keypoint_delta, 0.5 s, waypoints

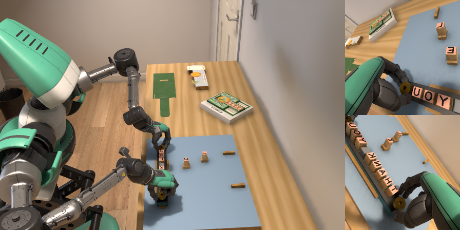R -62 837 745, -1 100 1, 87 0 49, 33, tips 15 22 125, 24 71 126, 7 71 126, -10 40 66, -22 39 60. L -71 837 997, 1 100 -2, -71 -1 -70, 20, tips 15 -27 125, 24 -63 126, 6 -61 125, -10 -43 56, -22 -42 51. Base. Camera 899, -2 56 83, 100 3 0

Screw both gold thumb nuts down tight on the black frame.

R500500500510500506489500494t500506500i500494500m500494500l500500500 L500501500511501511490501489t501489497i499505499m500504498r500500500l500500500 B500500500
